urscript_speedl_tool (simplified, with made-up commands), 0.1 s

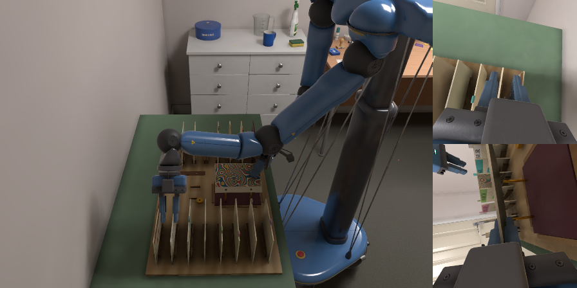R 137 871 915, -52 26 -81, -1 95 31, 6. L -136 783 646, 0 77 -64, -100 -1 -1, 26. Base. Camera 973, 0 62 79, 100 0 0

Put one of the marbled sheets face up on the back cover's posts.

right: speedl(in_tool([0.001, 0.019, 0.008, 0.00, 0.00, 0.00]), a=5)
right: rq_move(255)
left: speedl(in_tool([0.000, 0.000, 0.000, 0.00, 0.00, 0.00]), a=5)
left: rq_move(186)
set_base([0.000, 0.000, 0.00])
